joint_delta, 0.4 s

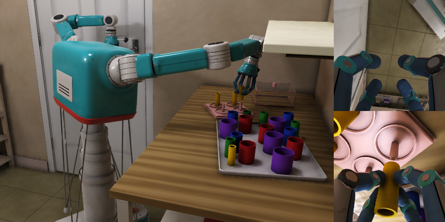R joints 91 65 -79 62 -73 108 -42, 518 -417 104, -28 4 -96, -50 -86 11, 17, tips 0 -15 122, 15 0 122, 0 15 122, -16 0 122. L joints 141 108 -118 131 -65 93 -45, 303 385 161, -1 0 -100, 0 -100 0, 31, tips 0 23 123, 22 0 123, 0 -22 123, -22 0 123. Torso joints 332. Base. Camera -526 -1282 474, 56 76 -33, 81 -59 1

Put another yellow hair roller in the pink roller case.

R500484499483495495498485t500507496i489500495m500490495r512500495 L500500500500500500500501t500500500i501500500m500499500r499500500
